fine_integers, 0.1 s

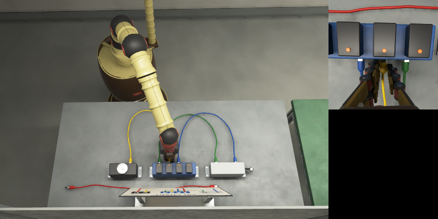R 732 37 55, 9 -4 -100, -26 -97 2, 15. Base. Camera 1115 -88 1546, -40 12 -91, 33 94 -2
73249,3667,5519,30833,-4080,1469,1538,0,0,0

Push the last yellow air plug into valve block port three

74232,3301,5463,30824,-4076,1629,48,10,-3,-1
